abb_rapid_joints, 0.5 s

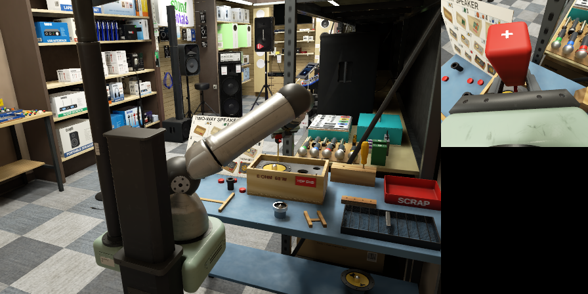R joints 57 59 63 87 -9 23 -56, 733 -99 234, 66 47 -60, 58 -81 0, 42. Torso joints 547. Base. Camera -688 -463 655, 86 40 -31, 40 -91 -4
MoveAbsJ [57.4,58.7,62.6,87.5,-9.4,22.9,-55.5], vmax, fine, tool0;
g_MoveTo 41.8;
Set_torso [547.3];
Set_base [0.0,0.0,0.0];

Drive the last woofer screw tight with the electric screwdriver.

MoveAbsJ [58.2,57.9,63.3,87.8,-9.1,23.5,-55.4], vmax, fine, tool0;
g_MoveTo 32.3;
Set_base [0.0,0.1,0.0];
